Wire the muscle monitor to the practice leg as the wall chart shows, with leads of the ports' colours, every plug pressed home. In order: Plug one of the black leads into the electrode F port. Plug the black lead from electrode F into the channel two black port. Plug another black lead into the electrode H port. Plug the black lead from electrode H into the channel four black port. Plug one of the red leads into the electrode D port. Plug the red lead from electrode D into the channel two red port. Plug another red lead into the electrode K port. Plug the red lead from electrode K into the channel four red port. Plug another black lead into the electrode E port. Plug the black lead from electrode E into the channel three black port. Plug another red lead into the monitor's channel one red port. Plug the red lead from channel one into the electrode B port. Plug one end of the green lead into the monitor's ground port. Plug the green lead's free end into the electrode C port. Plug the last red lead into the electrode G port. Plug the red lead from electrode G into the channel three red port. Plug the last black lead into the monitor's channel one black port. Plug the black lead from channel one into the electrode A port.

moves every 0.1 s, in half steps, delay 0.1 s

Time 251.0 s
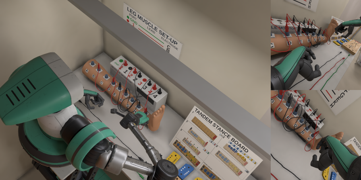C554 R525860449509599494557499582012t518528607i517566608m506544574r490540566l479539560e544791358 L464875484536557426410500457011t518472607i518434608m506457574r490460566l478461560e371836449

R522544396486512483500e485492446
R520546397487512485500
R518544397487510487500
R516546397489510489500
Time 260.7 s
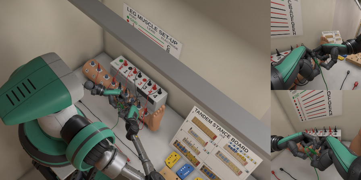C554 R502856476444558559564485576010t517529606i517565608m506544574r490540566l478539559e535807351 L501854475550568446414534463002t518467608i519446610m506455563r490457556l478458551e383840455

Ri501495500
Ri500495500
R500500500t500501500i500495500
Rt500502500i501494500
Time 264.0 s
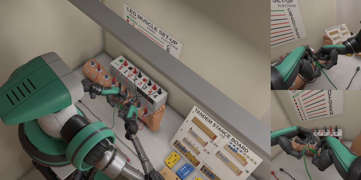C554 R501857477444558559564484575001t517534606i518556609m507545563r490543556l478542551e535808353 L498850477549582469415536461012t517472606i518435607m506456574r490460566l479461560e379839451

L509516495514492505500e495498510
L511520495506496503500t500497500i500502501e499500508
L510520497t500495500i500504501
L508514497i500505500
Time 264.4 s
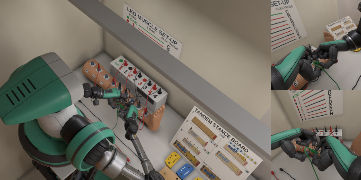C554 R501857477444558559564484575001t517534606i518556609m507545563r490543556l478542551e535808353 L500853476547586481416537460011t518471606i518435608m506456574r490460566l479461560e378839452

L504508498i501505500
Lt500503500i501505500
Li501505500
Li500505500
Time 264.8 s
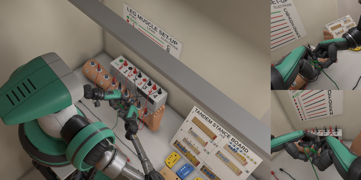C554 R502857477444558559564485575001t517534606i518556609m507545563r490543556l478542551e535808353 L501855476547586481416537460005t517468606i518440608m506456574r490460566l479461560e379839452

Li500505500
Li500505500
Li501506499
L500502498t500499500i500502499
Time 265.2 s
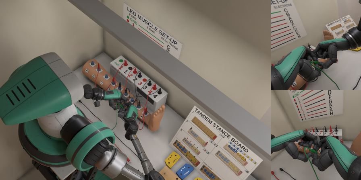C554 R501857477444558559564485575001t517534606i518556609m507545563r490543556l478542551e535808353 L501855476547586482416537460005t517471606i519445609m506456574r490460566l479461560e379839452

Rt501505498i501495497 Lt501494498i501504497m500500498r500500499l500500498
R500496500t500502499i500498499 L500500498t501491497i502507495m500500497r500500497
R500496500t500499500i500501500 L500498498t501491496i502509494m500500497l501500497
R500496500 Lt500492496i501510494m500500497r500500497
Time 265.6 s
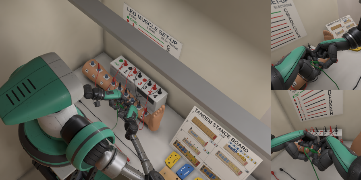C554 R501857477444558559564484575001t517534606i518556609m507545563r490543556l478542551e535808352 L501855476547586482416537460002t518467606i519445608m506456572r490460565l479461558e379839452

R500496500t500498500i500502500 Li501511494m500500497r500500497l501499497
R507492493t500497500i500503499 Lm500500497r500500497
R516484483t500494501i499506499m500500501r500499501l500500501 Lm500500497r500500497l500500498
R522478478t500495500i499510498m500499505r500498504l500499503 Lt500492496m500500497r500500497l500500498
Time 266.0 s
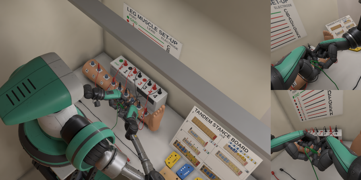C554 R502856477444558559564485575005t517532606i518559609m507545563r490543556l478542551e535807352 L501855476547586481416537460001t518466606i518445609m506456569r490460561l479460555e379839451

R520478476t500498500m500498507r500499503l501497504 Lt500493496i502511494m500500497l500500498
R513486485i500503500m500499507r500498506l500499504 Lt500496498i502509496m500500497r500499498l500499498
R505494494i500499500m500500506r500500504l500499502 Lt500497498i501508496m500499498
Rr500500504l500500502 Lr499499499l500499499
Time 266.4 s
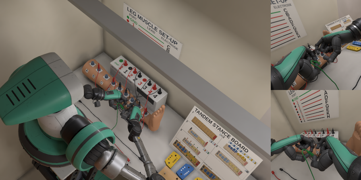C554 R506852472444558559564484575013t517528606i517568608m507543570r490541560l478539555e536803347 L501855476547586481416537460001t518466607i519445610m506456565r490460558l479460553e379839451

Rr500500502 Lr499498500
Ri500499500m500500501r500500502l501500502
R501502492498500498500r500500502 L493498507502498500500t500493497i502511494m500500501
R500504482494500495500l500500502 L486496519502494502500t501490495i503513492
